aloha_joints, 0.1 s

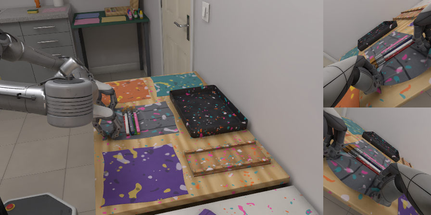R joints 80 48 -86 128 -138 83 -77, 494 -87 815, 3 2 -100, 100 0 3, 15, tips 17 39 132, 24 69 135, 6 73 134, -11 70 131. L joints 40 41 -62 138 19 -102 84, 502 95 815, 0 -5 -100, -100 1 0, 0, tips 19 -51 131, 25 -59 135, 6 -59 134, -11 -56 131. Torso joints 632. Base. Camera 524 -1008 1427, 17 85 -49, 97 -22 -4
[0.705, 0.708, -1.088, 2.406, 0.327, -1.777, 1.469, 0.00, 0.019, -0.051, 0.131, 0.025, -0.059, 0.135, 0.006, -0.059, 0.134, -0.011, -0.056, 0.131, 1.398, 0.844, -1.499, 2.231, -2.410, 1.453, -1.338, 0.15, 0.017, 0.039, 0.132, 0.024, 0.069, 0.135, 0.006, 0.073, 0.134, -0.011, 0.070, 0.131, 0.632, 0.000, 0.000, 0.000]

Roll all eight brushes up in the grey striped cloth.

[0.702, 0.708, -1.089, 2.402, 0.326, -1.774, 1.470, 0.00, 0.020, -0.069, 0.122, 0.022, -0.046, 0.129, 0.006, -0.054, 0.132, -0.011, -0.057, 0.131, 1.395, 0.841, -1.501, 2.228, -2.416, 1.452, -1.337, 0.00, 0.018, 0.055, 0.127, 0.023, 0.059, 0.132, 0.006, 0.067, 0.133, -0.011, 0.068, 0.131, 0.632, 0.000, 0.000, 0.000]
